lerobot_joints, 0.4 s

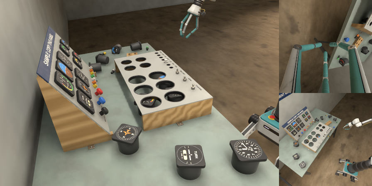R joints 75 96 -113 115 48 -36 67, 440 -579 909, 42 -8 -90, 81 -41 41, 32, tips 0 -22 200, 20 11 199, -20 11 199. Torso joints 485. Base. Camera 1347 614 1392, -35 -77 -53, -89 45 -8
{"j1.pos": 74.7, "j2.pos": 96.3, "j3.pos": -113.3, "j4.pos": 115.0, "j5.pos": 48.1, "j6.pos": -36.1, "j7.pos": 66.8, "grip.pos": 18, "thumb_x.pos": 0.0, "thumb_y.pos": -22.5, "thumb_z.pos": 199.6, "index_x.pos": 19.7, "index_y.pos": 11.3, "index_z.pos": 199.0, "middle_x.pos": -19.6, "middle_y.pos": 11.2, "middle_z.pos": 199.3, "t1.pos": 485.0, "forward.pos": 0.0, "left.pos": 0.0, "turn_left.pos": 0.0}

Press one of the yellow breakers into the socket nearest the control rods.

{"j1.pos": 70.2, "j2.pos": 89.5, "j3.pos": -118.6, "j4.pos": 111.6, "j5.pos": 14.2, "j6.pos": -23.7, "j7.pos": 73.2, "grip.pos": 18, "thumb_x.pos": 0.0, "thumb_y.pos": -22.4, "thumb_z.pos": 199.6, "index_x.pos": 19.1, "index_y.pos": 10.7, "index_z.pos": 199.1, "middle_x.pos": -19.6, "middle_y.pos": 10.5, "middle_z.pos": 199.7, "t1.pos": 485.0, "forward.pos": 0.0, "left.pos": 0.0, "turn_left.pos": 0.0}
